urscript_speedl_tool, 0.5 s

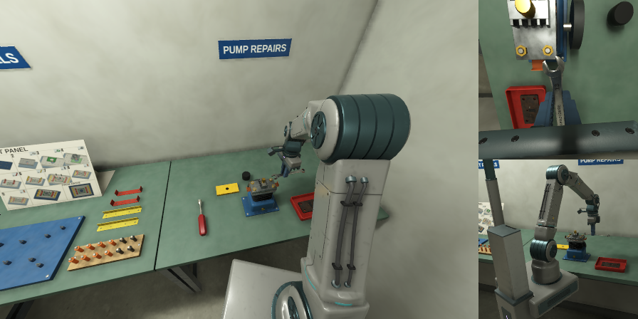R 208 546 493, 1 100 0, -28 0 96, 13. Base. Head 11 43. Camera 724, 0 68 73, 100 0 0

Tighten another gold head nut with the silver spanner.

speedl(in_tool([0.005, -0.001, 0.007, 0.00, 0.00, 0.02]), a=5)
rq_move(255)
set_base([0.000, 0.000, 0.000])
set_head([0.00, 0.00])
